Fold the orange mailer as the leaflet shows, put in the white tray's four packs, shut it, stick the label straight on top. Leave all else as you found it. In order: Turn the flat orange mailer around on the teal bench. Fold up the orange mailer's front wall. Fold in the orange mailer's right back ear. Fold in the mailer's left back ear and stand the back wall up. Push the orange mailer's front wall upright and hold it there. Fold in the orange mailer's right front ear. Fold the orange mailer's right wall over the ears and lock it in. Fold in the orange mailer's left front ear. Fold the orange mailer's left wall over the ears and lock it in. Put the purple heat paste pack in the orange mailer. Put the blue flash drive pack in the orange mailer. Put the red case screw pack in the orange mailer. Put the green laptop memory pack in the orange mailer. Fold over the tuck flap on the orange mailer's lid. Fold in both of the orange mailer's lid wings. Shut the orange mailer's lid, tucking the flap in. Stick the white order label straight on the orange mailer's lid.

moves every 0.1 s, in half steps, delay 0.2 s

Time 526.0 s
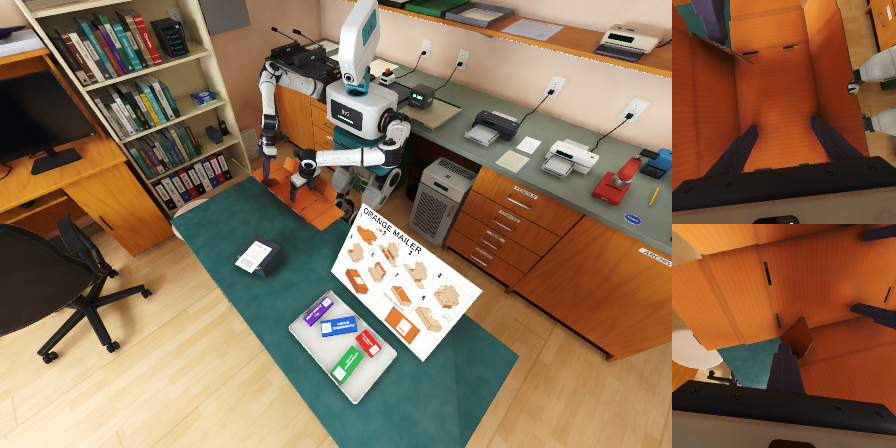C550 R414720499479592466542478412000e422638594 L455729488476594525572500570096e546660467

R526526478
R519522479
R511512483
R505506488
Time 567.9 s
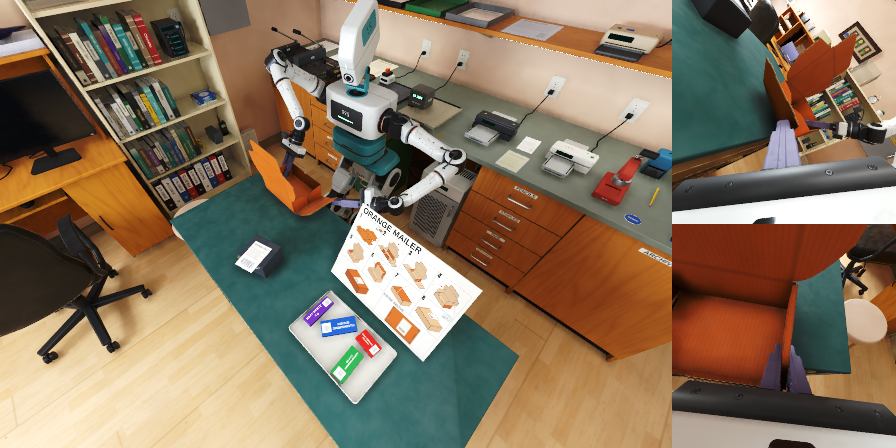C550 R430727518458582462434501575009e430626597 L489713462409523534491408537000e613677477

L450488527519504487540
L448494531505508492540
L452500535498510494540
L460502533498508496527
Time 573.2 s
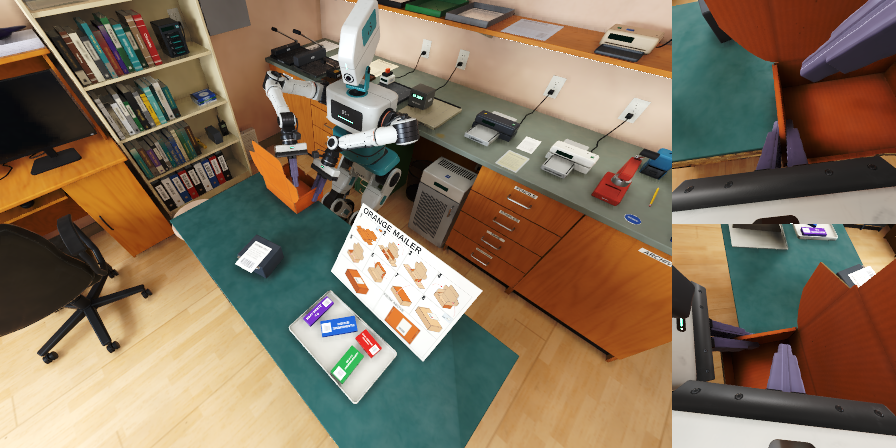C550 R455706472512584447412485455000e427648579 L468725475458582461433500574009e559639472

R509518487
R500516496
R498514498
R498508498
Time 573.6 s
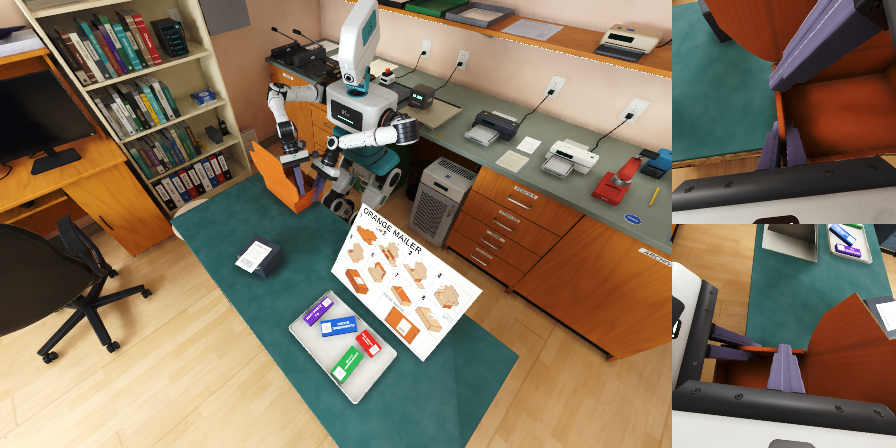C550 R459711468519584450421483442000e429652574 L468725475458582461433500574008e559639472

R498508500
hold
hold
R498518500
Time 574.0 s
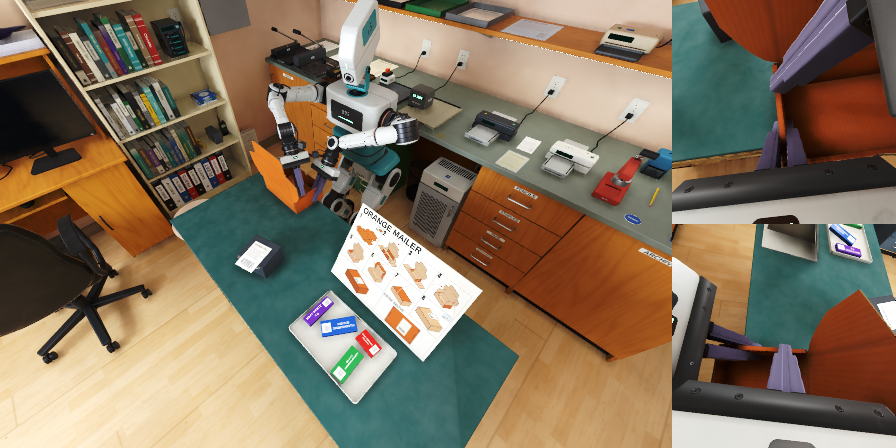C550 R459711468519584449420483442000e428653575 L468725475458582461433500574009e558639472

R498528500 L500514498502500500510
R498536500 L502514498502500500504
R498540500 L502512496
L502510496500500498500
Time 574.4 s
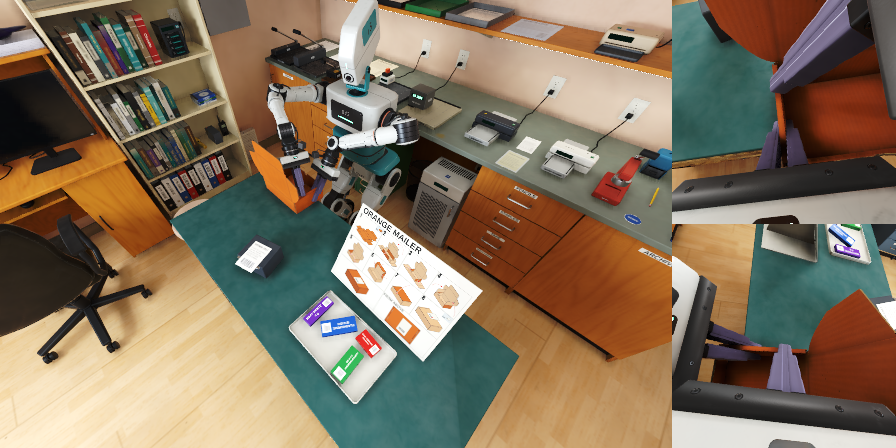C550 R460711467519583448420482442000e428653575 L468726475457582461433500574009e559640472

hold
hold
L498502498500500500503
hold
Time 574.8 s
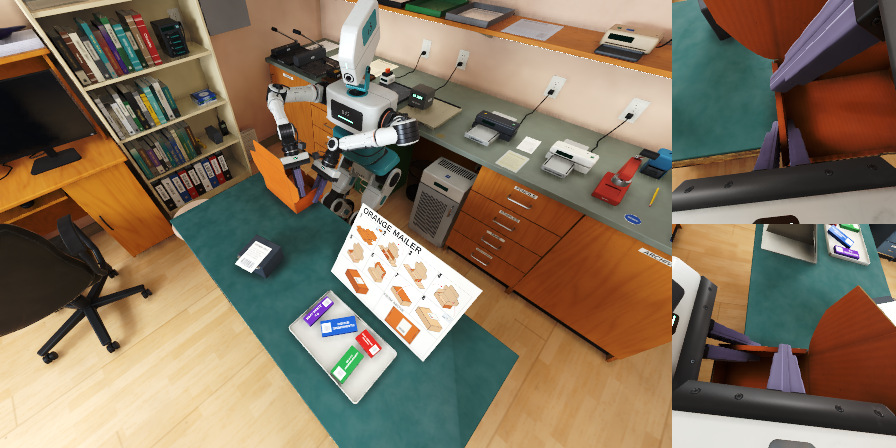C550 R460712467520583447420482443000e428653575 L469727475458582461433500574013e559640472

hold
hold
L498504498502500500504
hold
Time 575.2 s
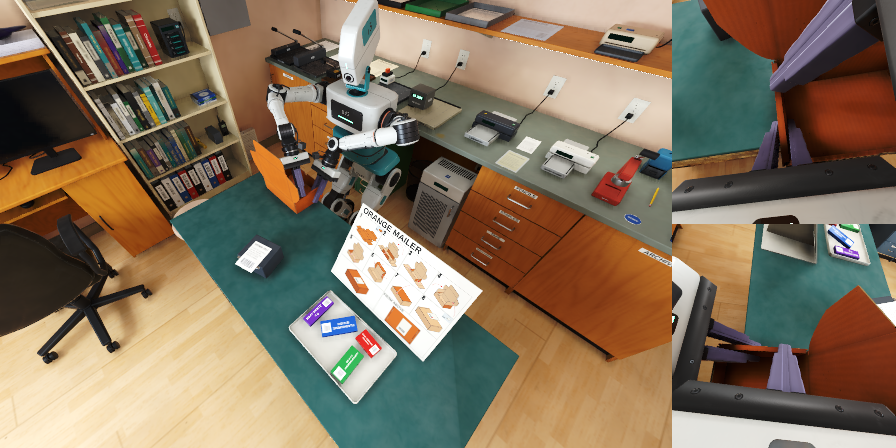C550 R460712467520583447420482442000e428654575 L469727475458582461433500574020e558640472

hold
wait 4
R496526502
R498518502
R498512500
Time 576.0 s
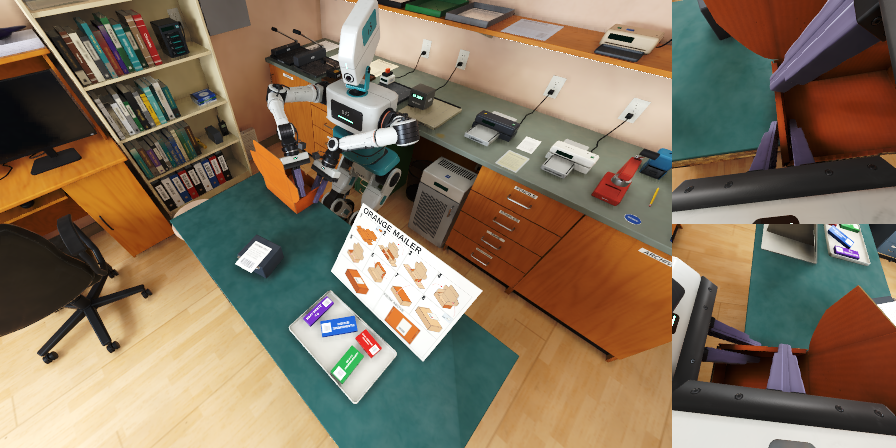C550 R459712467520583448420482442000e428653575 L469727475458582462433500574020e559640471

R498506500 L500500498
hold
hold
hold
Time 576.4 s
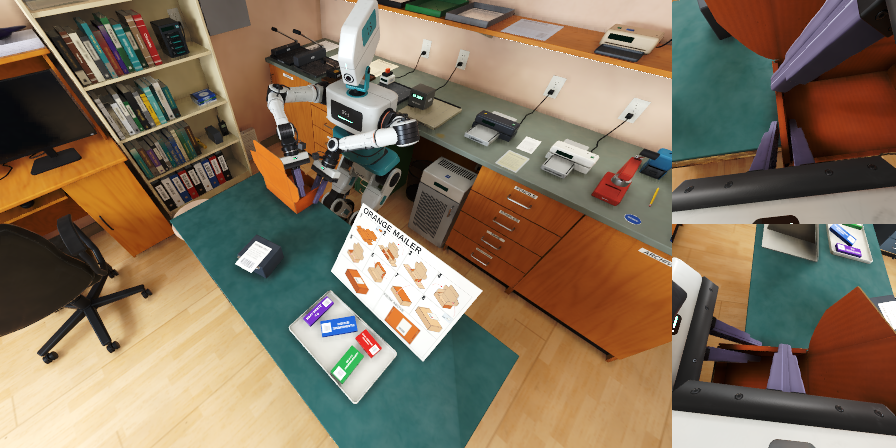C550 R459712468519584449420483442000e428653575 L469727475458582462433500574020e559640471

hold
hold
L498504500
hold
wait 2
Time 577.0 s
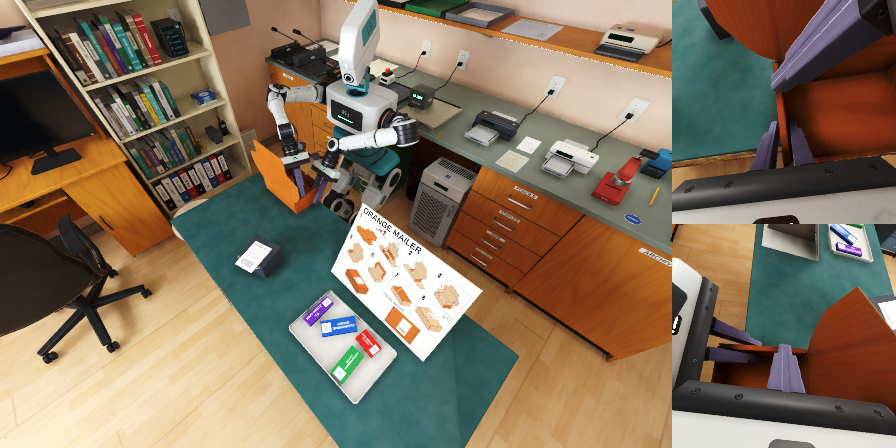C550 R459712468519584449420483442000e428653575 L468727475458582462433500574020e559640471

R498492500 L500500500500500500510
R498480500 L498500502
R500480498
hold
L500502500
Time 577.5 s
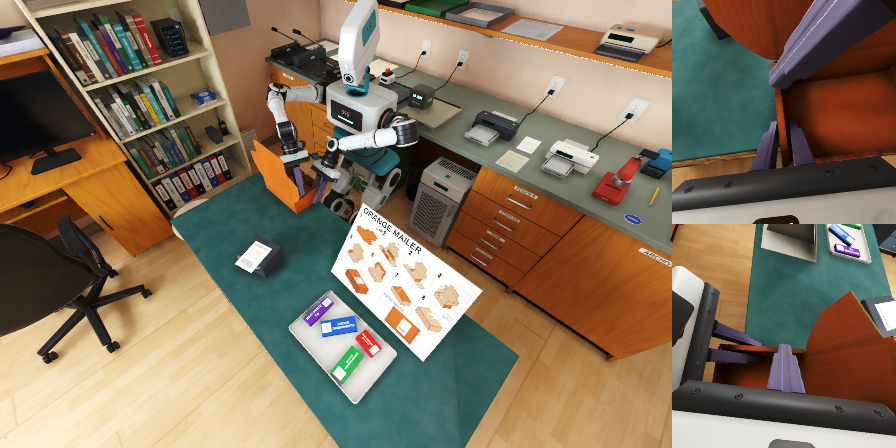C550 R459709467519584450420483442000e429652575 L468727475458582462433500574027e558640472

hold
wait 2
R497484514 L504478504
R492468530500500500510 L509454509e521472511
R487464549506498502507 L519428511e535462518
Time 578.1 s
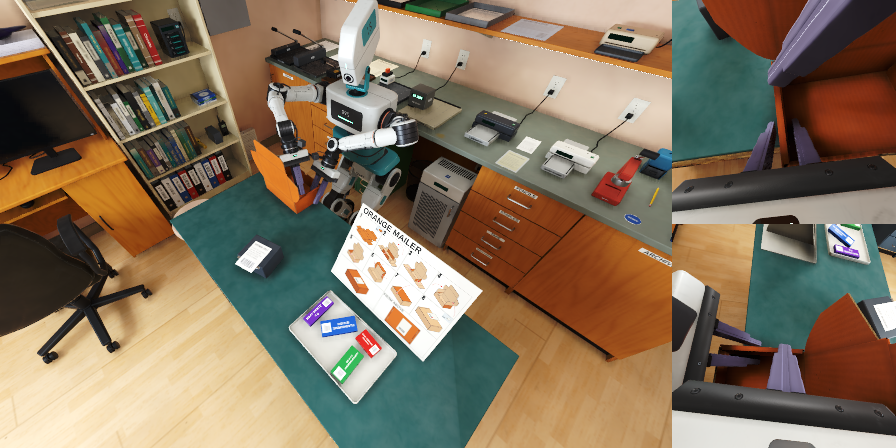C550 R459708468519584450420483442000e428651575 L468726475458582462433500574030e559640472

R486472565516496507516 L527416512500502498506
R482482587527494512500 L542420509503508486500
R477490607535492514523e502458528 L558430504508514474513
R474494617539492517500 L574436501512518465500
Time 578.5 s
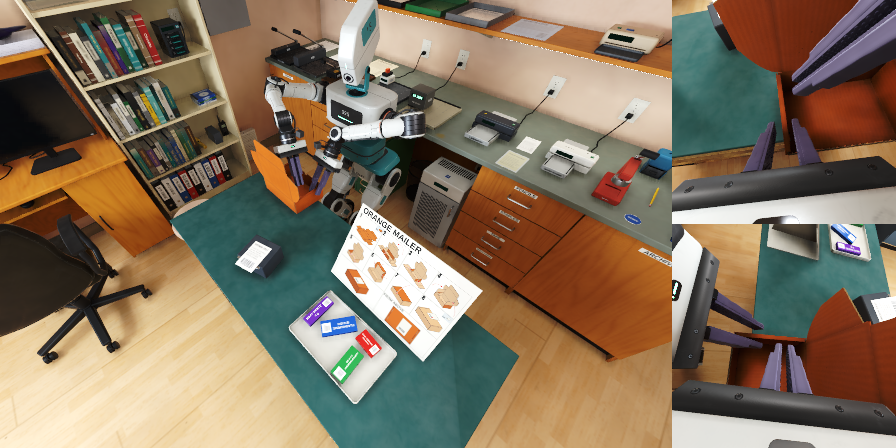C550 R456702480516588456422484440004e426644582 L473711478458583463434501575030e569632475

R476494619541492517531 L588440500515522461520
R479494609537494514500 L594442498517524457500
R480494593533494512504 L596442498517524457506
R483496573527494510500 L588446500515522459500
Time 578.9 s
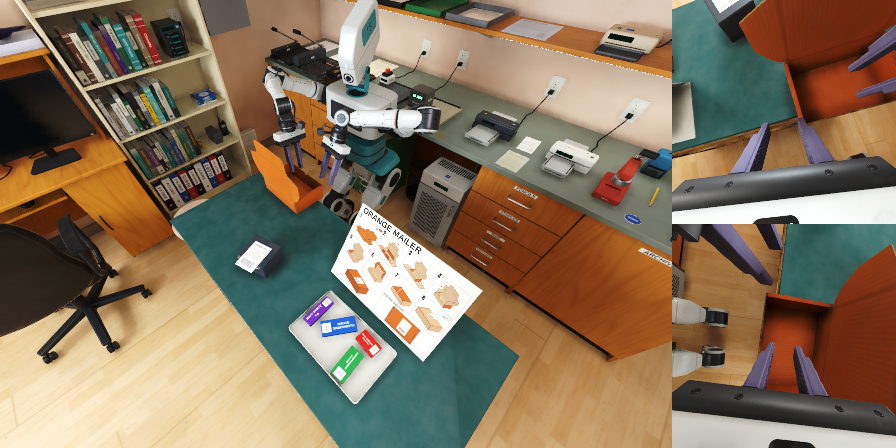C550 R451700504507598482427493432036e426637589 L490697478476594475447509584050e580632477

R488498553519496509500 L578454499512520465503
R494500530512498505500 L560464498510514471500
R497500510 L544474497507510478500
L524486498503506486500
